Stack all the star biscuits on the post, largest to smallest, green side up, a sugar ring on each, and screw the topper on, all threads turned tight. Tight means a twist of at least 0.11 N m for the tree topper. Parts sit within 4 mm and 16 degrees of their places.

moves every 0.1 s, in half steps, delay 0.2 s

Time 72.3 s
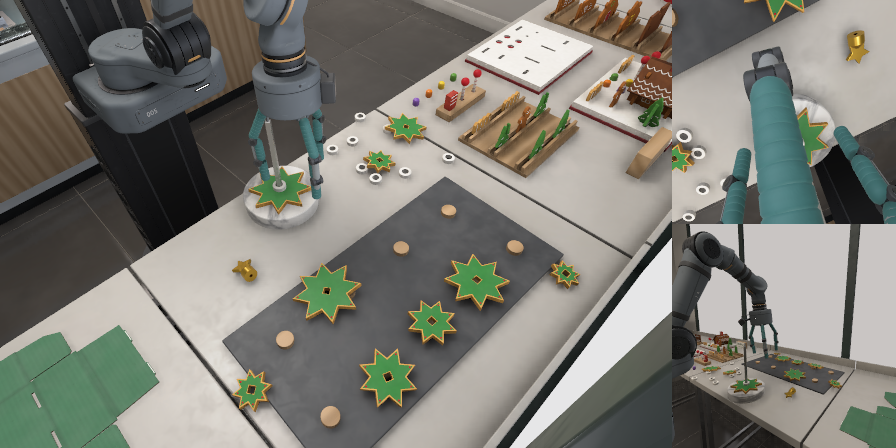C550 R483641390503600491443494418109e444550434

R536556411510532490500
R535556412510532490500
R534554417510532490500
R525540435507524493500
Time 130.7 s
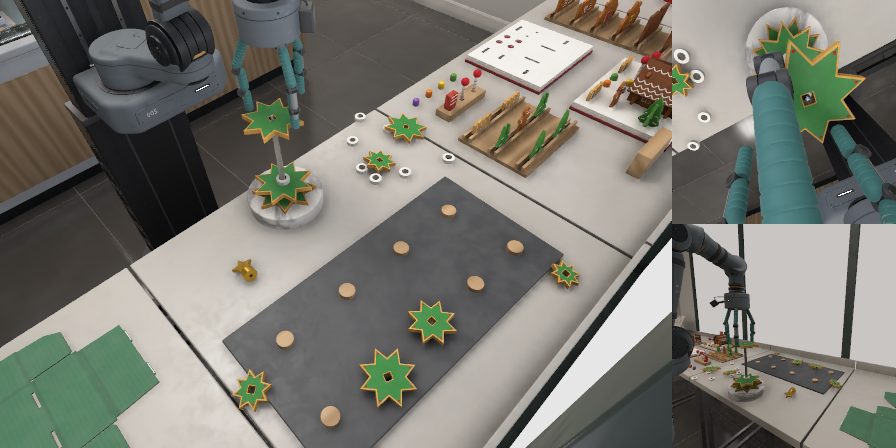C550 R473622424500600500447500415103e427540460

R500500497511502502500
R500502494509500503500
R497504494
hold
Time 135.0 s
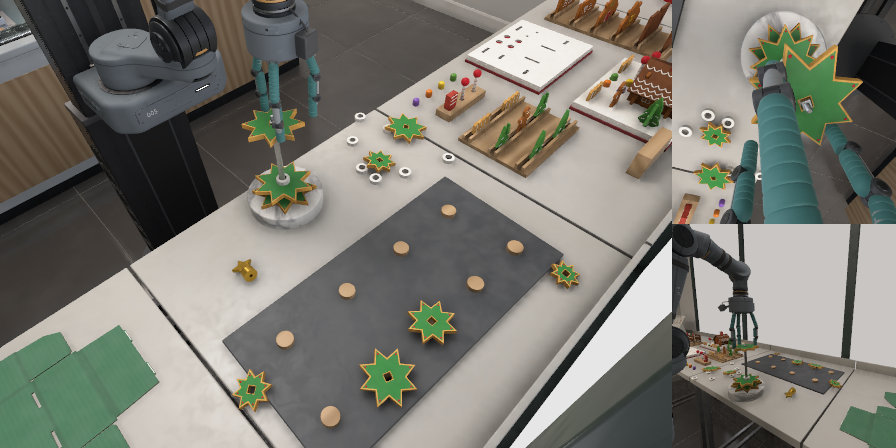C550 R475626420497600499408497461087e433541458

R500526500
R500542500
R500552500
R500554500
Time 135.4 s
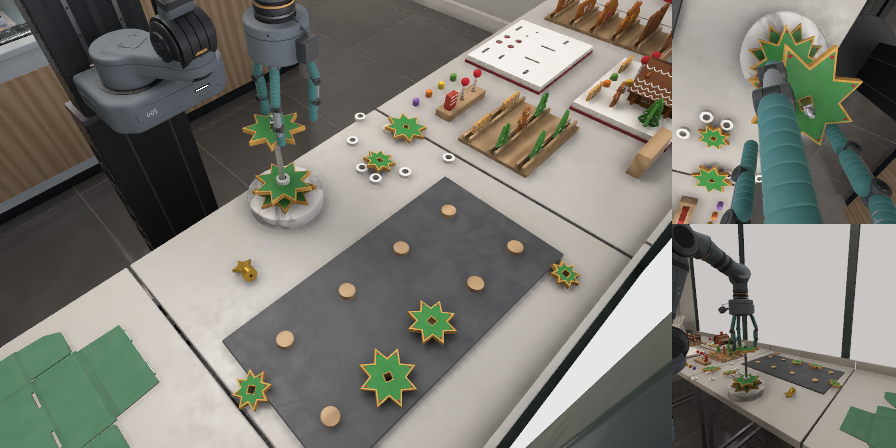C550 R475629420497600499408497460087e433542458

R500554500
R500556500
R500554500
R500546500
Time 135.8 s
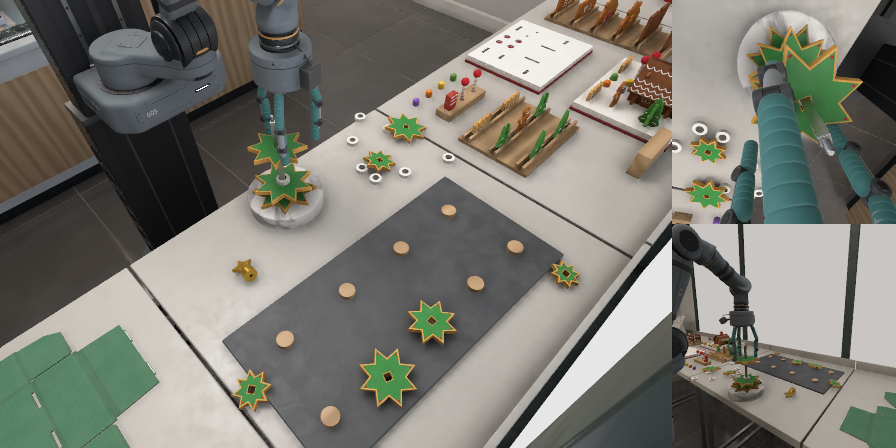C550 R475641420497600499408497460087e437543456

R500540500
R499530501
R500520500
R500514500
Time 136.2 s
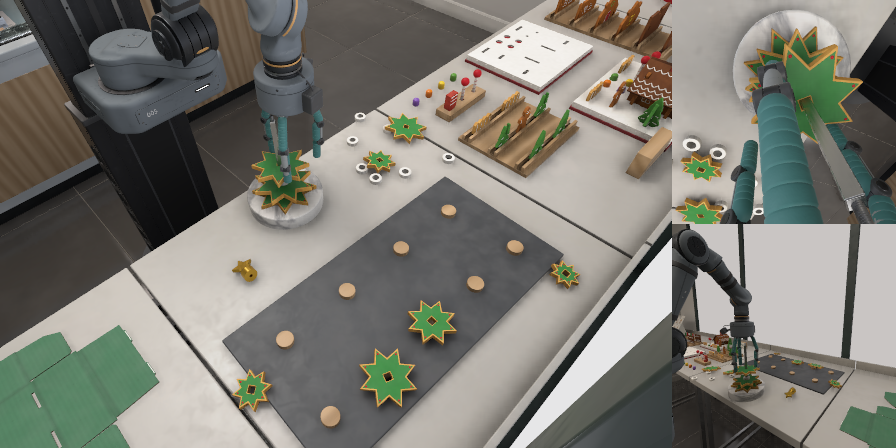C550 R475652420497600499408497460087e441545453

R500508500
R500504500
hold
hold
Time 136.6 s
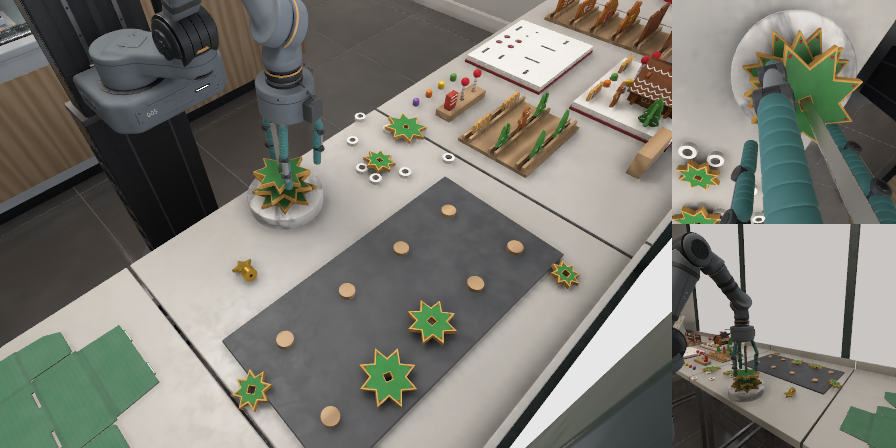C550 R475656420497600499408497460087e442546452

hold
R500500500500498500515
hold
hold
hold
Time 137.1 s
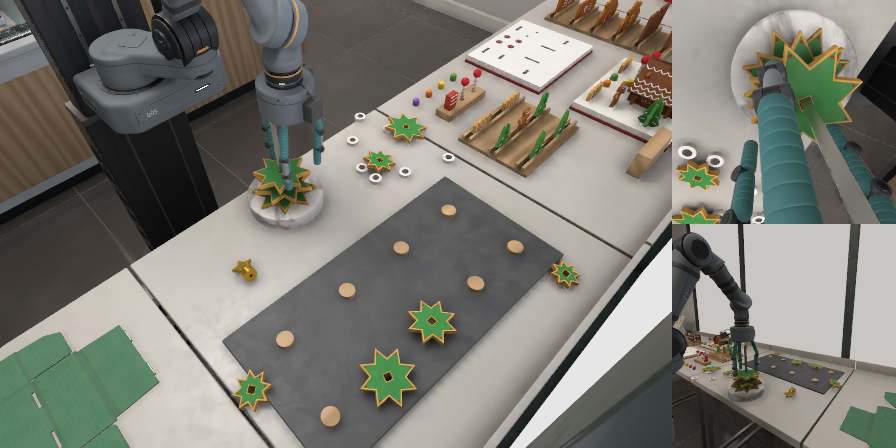C550 R475656420498600499409497459092e442546452

hold
hold
R500482500
R500454500
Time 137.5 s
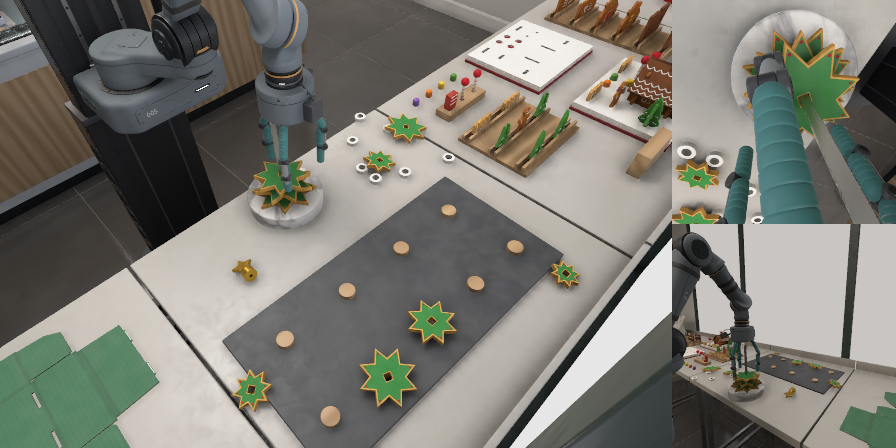C550 R475656420497600499409497459102e442546452

R500426500e474486531
R499406501
R500396503
R499394499
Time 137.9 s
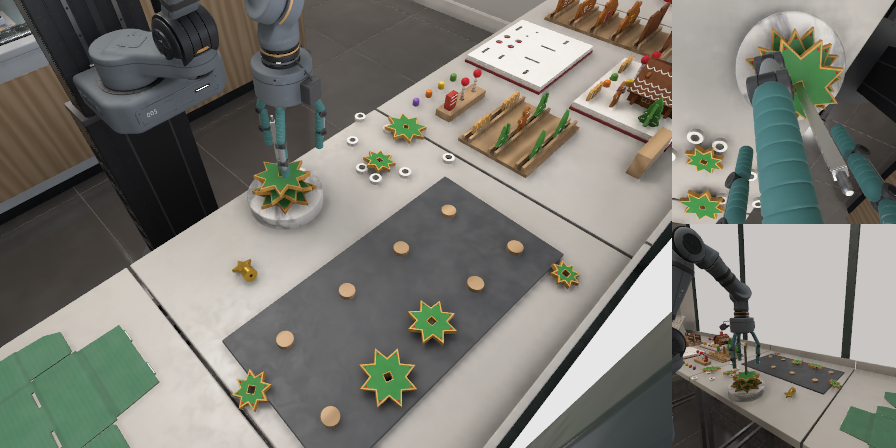C550 R475644420498600499409498459102e439544455

R506414508501500501460
R519450526501500501460
R533496544500498500460
R543540559500496500460
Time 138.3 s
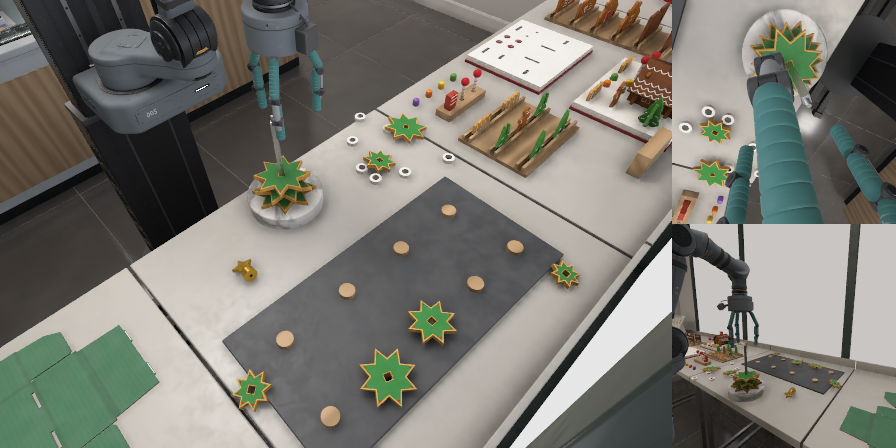C550 R475624421498600499409498459099e433541460

R546566565500496500460
R548572566501496499461
R548570566501496499500
R548570566500496497500
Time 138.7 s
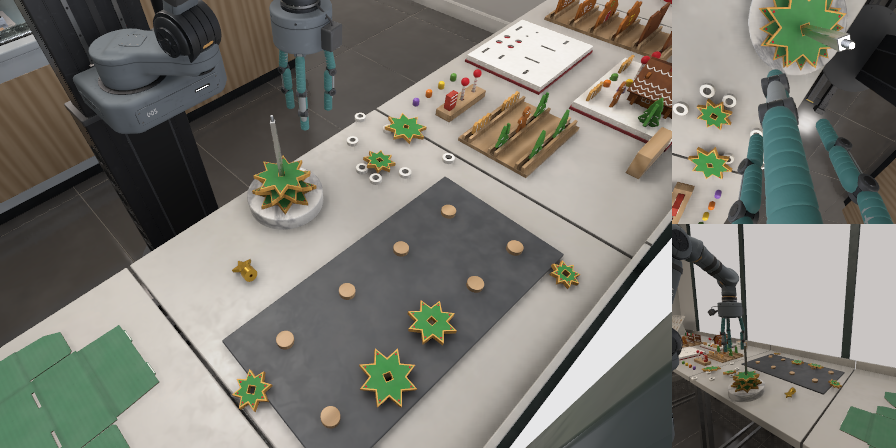C550 R486635436498600499410498457060e440543465

R548570566501494496500
R549570565
R549570565500496497500
R549572568500496497500
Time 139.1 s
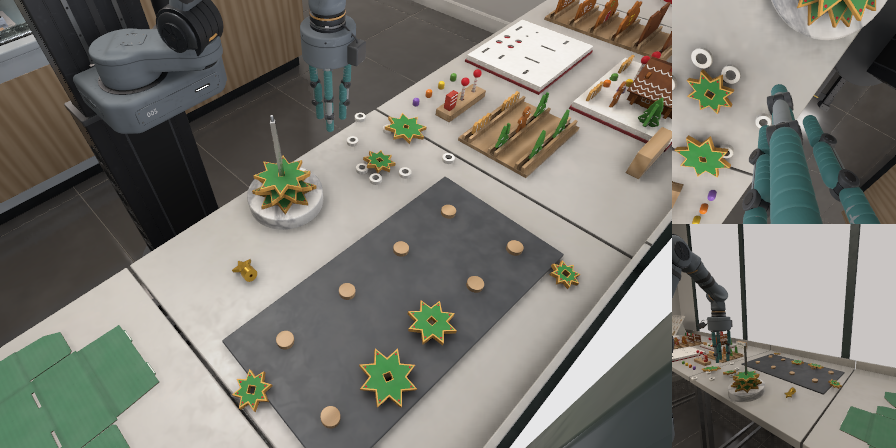C550 R495649449499600500411499454039e447545469

R540560557501496496500
R527538536
R515518516
R506506505
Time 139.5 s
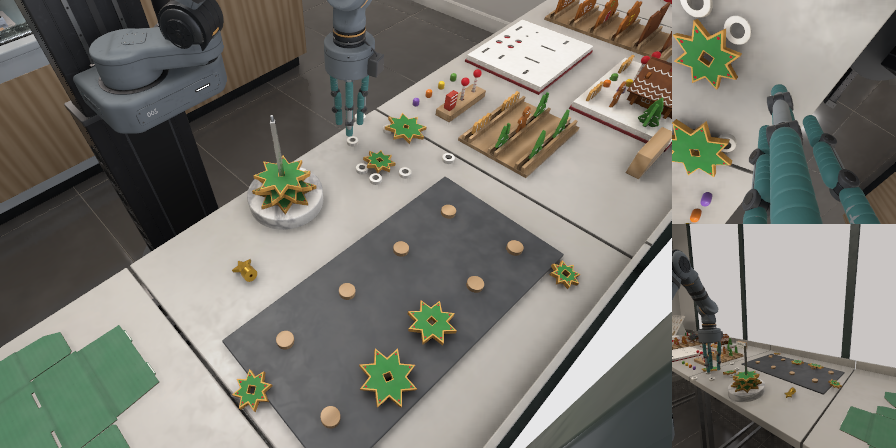C550 R504663462500600500413499451039e459551473

hold
hold
R500522500
R500544500500498500500
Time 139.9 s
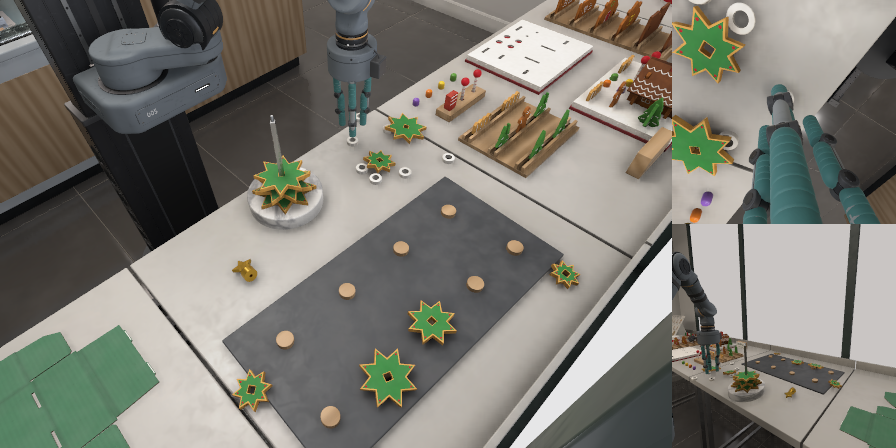C550 R505664463501600500413500451039e461552475

R500546500
R500536500
R500522500
R500514500
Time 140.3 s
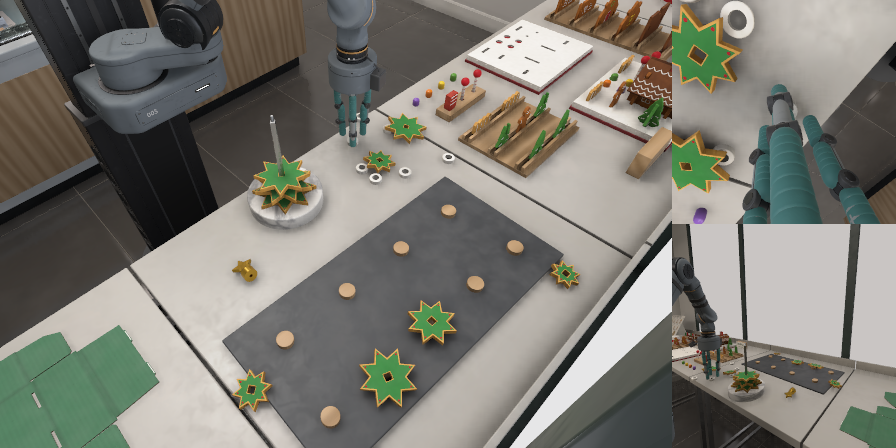C550 R505672463500600500413500451039e465555474

R500508500
hold
hold
R500500500500500500482
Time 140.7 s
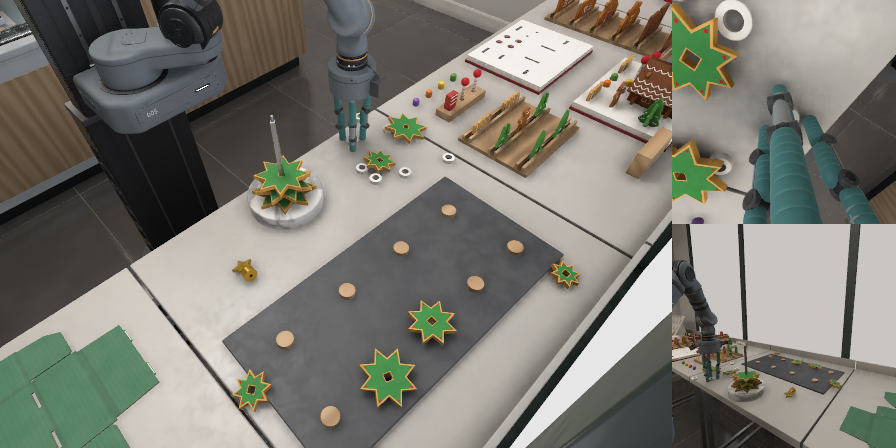C550 R506675463500600500413500451039e467557473

hold
hold
hold
hold
hold
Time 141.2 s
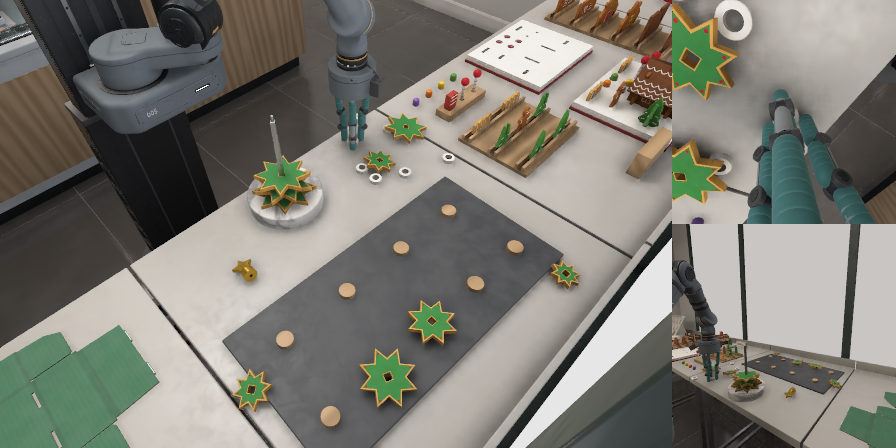C550 R505675464500600500413500451026e467557473

R500496500500500500494
R500478500
R499456499
R493434490
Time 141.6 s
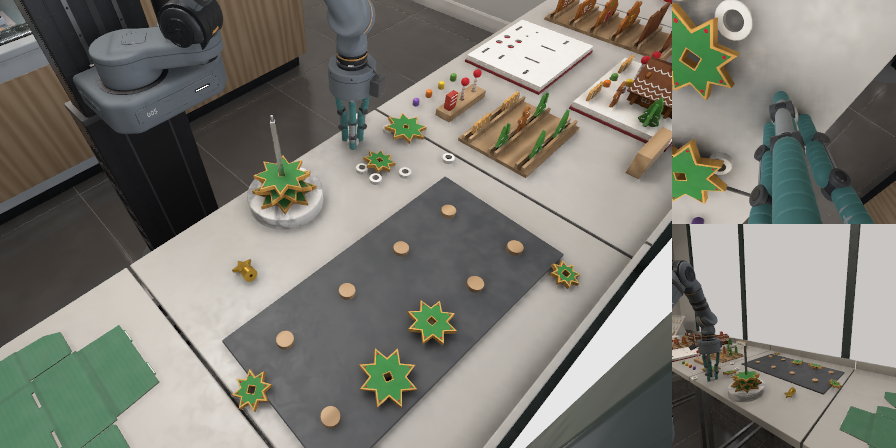C550 R506675463501600500413500451025e467557473

R487420479
R473420461
R461426445
R455430436
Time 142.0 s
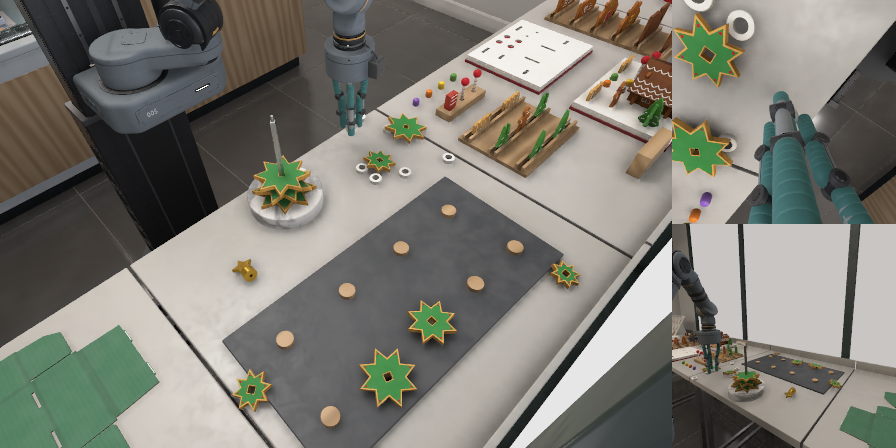C550 R504661461501600500413501451025e459551473

R454432435
R454432435
R454430435
R455430434e463490484
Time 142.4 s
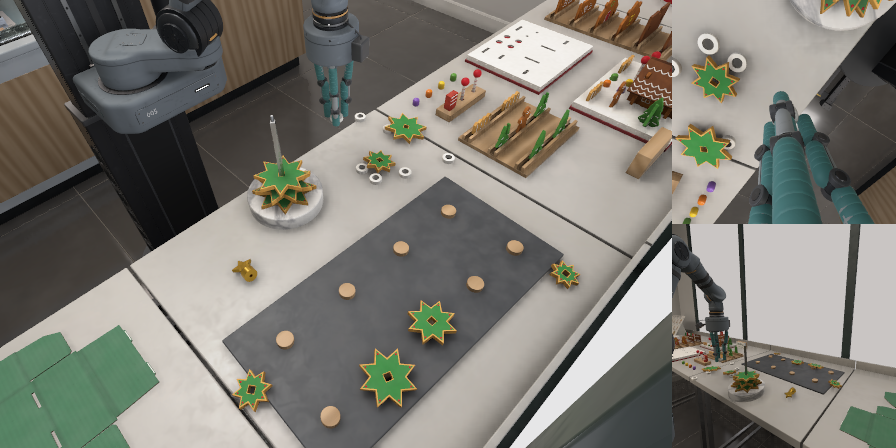C550 R495645448502600500413501451025e446544469

R455432434
R455432434
R454434432
R451444427
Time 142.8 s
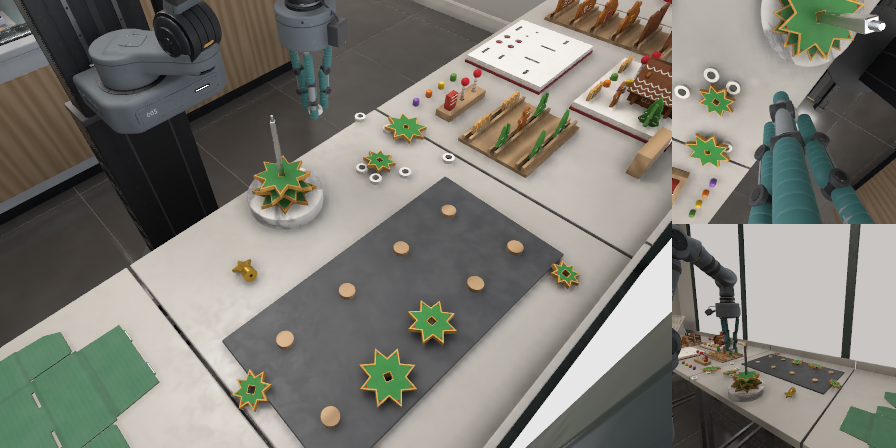C550 R485629434501600500413501451025e436542465

R451458427
R463476443
R476492464
R490500485
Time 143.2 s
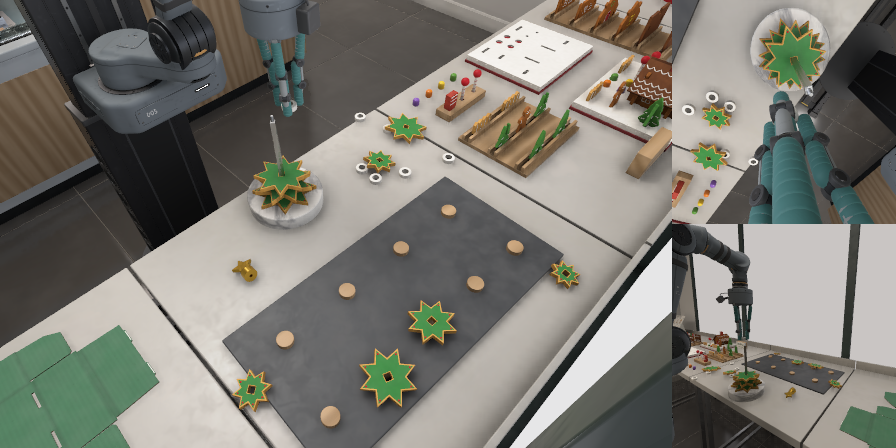C550 R475617418501600500413501451025e431541458

hold
hold
R490508510
R482516519
